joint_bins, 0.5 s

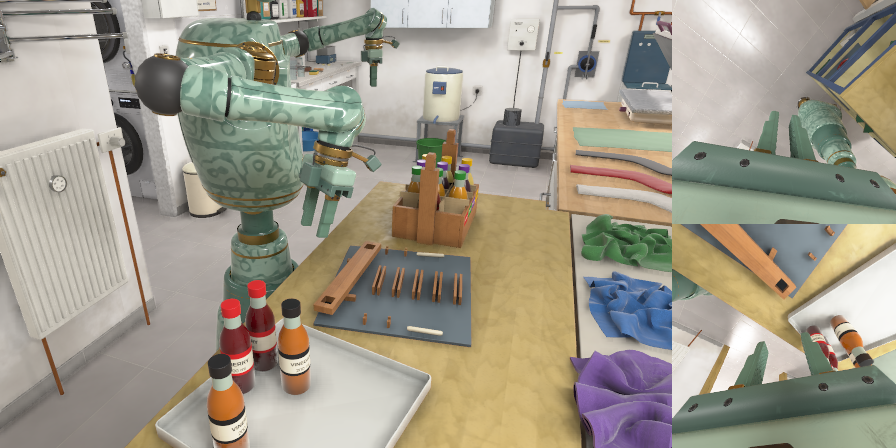R joints 80 115 -89 127 -134 115 -55, 171 -528 1063, -26 -11 -96, 49 -87 -3, 47. L joints 88 78 -71 94 137 -131 64, 414 494 1160, 0 0 -100, 3 -100 0, 16. Torso joints 419. Base. Camera 166 -1339 1440, 5 91 -42, 100 -6 -2

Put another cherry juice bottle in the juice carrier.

121 154 118 73 129 111 86 110 128 128 128 128 128 128 128 38 128 128 128 128
